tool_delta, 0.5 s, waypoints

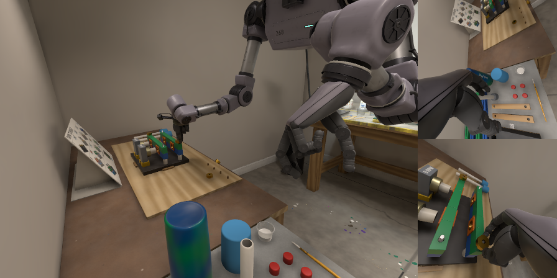R -167 328 966, 1 100 1, -10 -1 99, 13, tips 9 33 123, 22 65 125, 5 57 122, -12 43 56, -28 40 51. L 185 168 314, 17 93 -34, 87 -30 -40, 65, tips 15 -7 125, 24 -86 125, 5 -87 125, -11 -40 66, -27 -37 60. Base. Camera 466, -2 32 95, 100 5 0

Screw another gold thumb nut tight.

R507500497500501500503t500499500i500501500m500501500r500500500l500499501 L498499500499500500501t500500500i500500500m500499500r500500499l500500500 B500501500
